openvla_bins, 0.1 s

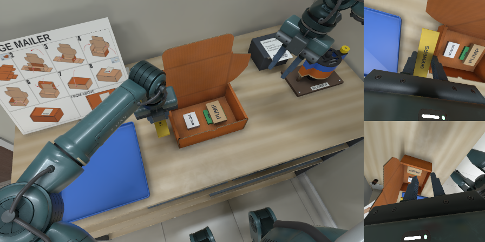R 261 -139 571, -20 52 83, 72 65 -23, 30. L -69 -12 633, 0 35 94, 95 -28 10, 35. Base. Camera 678, -5 -47 -88

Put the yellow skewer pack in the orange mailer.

128 128 128 128 128 128 70 146 120 131 128 128 130 76 128 128 128
